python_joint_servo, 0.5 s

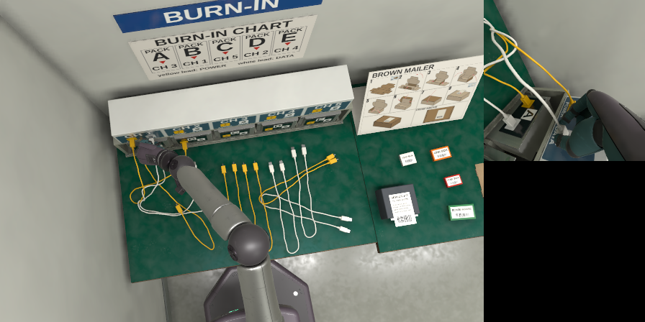R joints -2 56 25 73 45 13 -136, 727 273 195, 67 -2 -75, 1 100 -2, 3, tips 14 33 125, 17 59 126, 7 45 63, -10 43 56, -22 42 51. Torso joints 698. Base. Camera 363 34 1581, 18 -4 -98, -17 -99 0
arm.servo_j([-0.043, 0.980, 0.434, 1.273, 0.786, 0.234, -2.379])
arm.gripper.move(0.003)
arm.move_thumb(0.014, 0.033, 0.125)
arm.move_index(0.017, 0.059, 0.126)
arm.move_middle(0.007, 0.045, 0.063)
arm.move_ring(-0.010, 0.043, 0.056)
arm.move_little(-0.022, 0.042, 0.051)
torso.move(0.698)
base.move(0.000, 0.000, 0.000)

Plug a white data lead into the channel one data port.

arm.servo_j([-0.042, 0.985, 0.435, 1.266, 0.788, 0.231, -2.378])
arm.gripper.move(0.000)
arm.move_thumb(0.016, 0.063, 0.112)
arm.move_index(0.021, 0.029, 0.112)
arm.move_middle(0.007, 0.044, 0.064)
arm.move_ring(-0.011, 0.043, 0.056)
arm.move_little(-0.021, 0.041, 0.052)
